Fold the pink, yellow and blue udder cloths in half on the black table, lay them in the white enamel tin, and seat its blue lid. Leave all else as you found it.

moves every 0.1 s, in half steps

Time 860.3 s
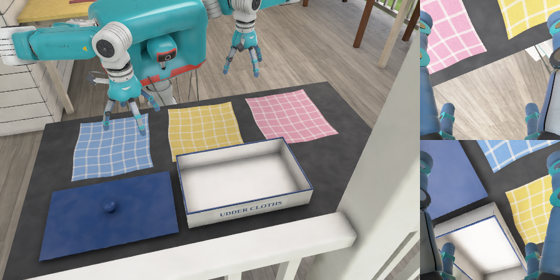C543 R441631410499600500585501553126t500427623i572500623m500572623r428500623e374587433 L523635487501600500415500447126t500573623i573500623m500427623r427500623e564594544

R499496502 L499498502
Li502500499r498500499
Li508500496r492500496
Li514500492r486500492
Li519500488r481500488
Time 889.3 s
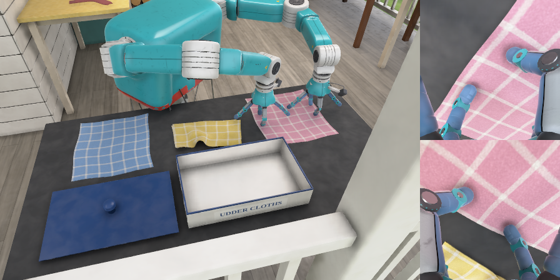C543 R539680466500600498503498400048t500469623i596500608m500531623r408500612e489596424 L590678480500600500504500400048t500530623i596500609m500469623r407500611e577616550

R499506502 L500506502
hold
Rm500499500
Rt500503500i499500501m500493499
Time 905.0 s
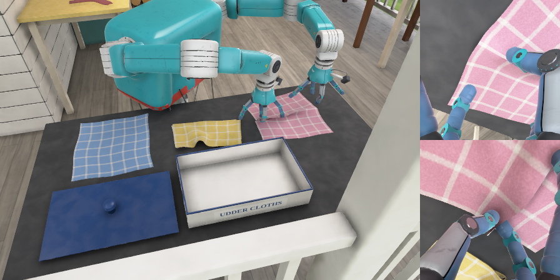C543 R539678465500600499504499400000t500504622i575500621m500517622r425500622e488595423 L589667482500600500503500400048t500530623i596500609m500469623r410500614e577610552

L493536506
L493540506
L495534505
L497528503
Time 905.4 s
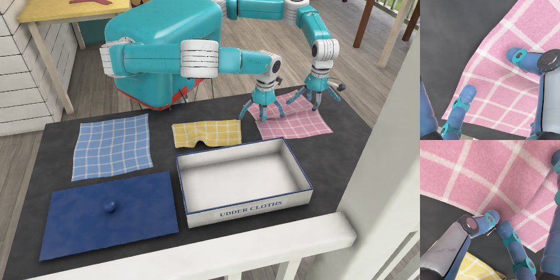C543 R539678465500600499504499400000t500504622i575500621m500517622r425500622e488595423 L589675482500600500503500400048t500530623i596500609m500469623r410500614e577615553

L498520500
L498514500
L498510500
L498508500
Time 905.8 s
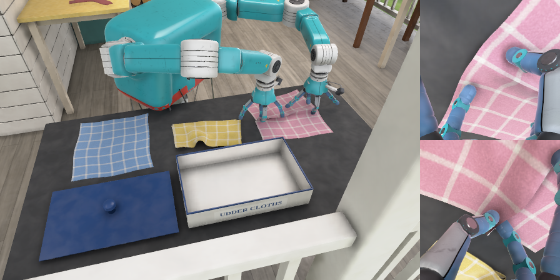C543 R539678465500600499504499400000t500504622i575500621m500517622r425500622e488595423 L588678482500600500503500400048t500530623i596500609m500469623r410500614e577617553

hold
Lm500501500
hold
Lt500501500
Lt500491500r492500493
Lt500486501
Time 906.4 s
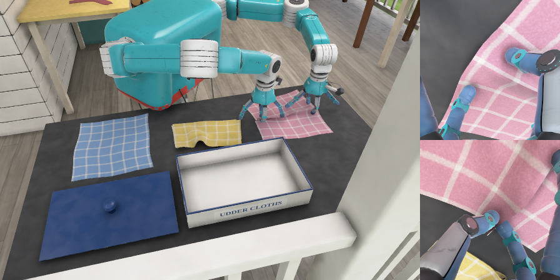C543 R539678465500600499504499400000t500504622i575500621m500517622r425500622e488595423 L588678482500600499503499400047t500528624i596500609m500468623r408500612e577617553

L499504502t500485501
Lt500482498
Lt500478494
Lt500480493
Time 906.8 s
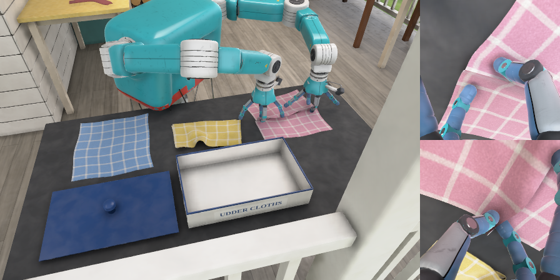C543 R539678465500600499504499400000t500504622i575500621m500517622r425500622e488595423 L588678482500600499503499400026t500510623i596500609m500471623r404500609e577617553

hold
hold
L500502502
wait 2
L500500502t500502504m500502501r501500500
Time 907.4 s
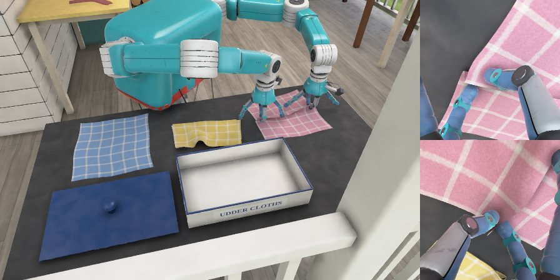C543 R539678465500600499504499400000t500504622i575500621m500517622r425500622e488595423 L588679482500600500503500400016t500501619i596500609m500472622r404500608e577617553

L500498502
L500496502t500500503m500502501r499500499
Lt500497501m500503501
Lt500496500m500504500r497500497
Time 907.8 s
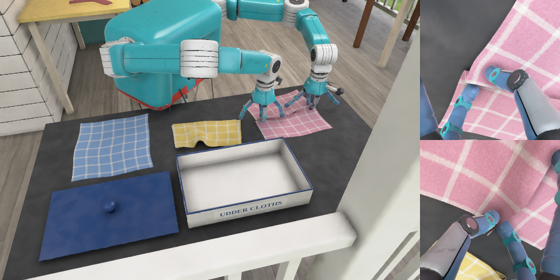C543 R539678465500600499504499400000t500504622i575500621m500517622r425500622e488595423 L588678482500600500503500400015t500501623i596500609m500473623r406500611e577617553

Lm500505500
Lm500505500
Lm500506500
hold
Lt500498499m500505498
